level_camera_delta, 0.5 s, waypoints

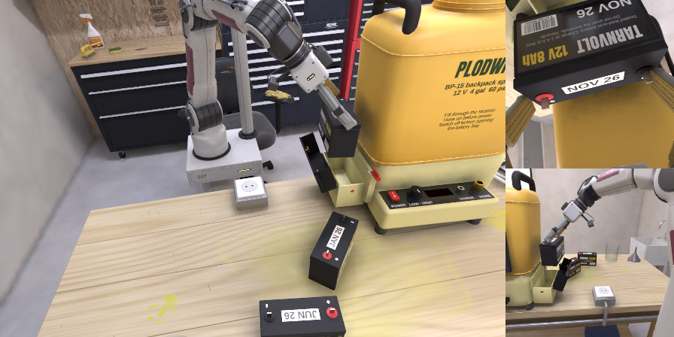R 202 329 638, 65 76 7, -2 -8 100, 138. Camera 635, -4 62 79, 100 7 0

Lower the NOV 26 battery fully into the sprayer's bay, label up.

R533563511501493499487
